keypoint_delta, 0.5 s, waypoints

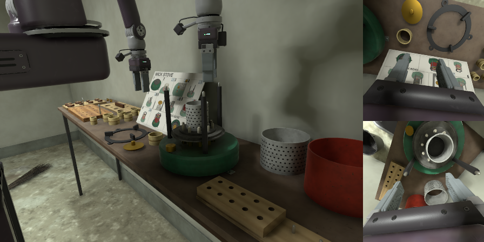R 78 65 663, 0 100 0, 22 0 98, 94. L -174 130 961, 1 100 0, -61 0 80, 60. Base. Camera 352, -2 28 96, 100 6 0

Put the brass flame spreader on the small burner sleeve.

R562494394500499498500502498 L477595431510500487490500513 B500500500
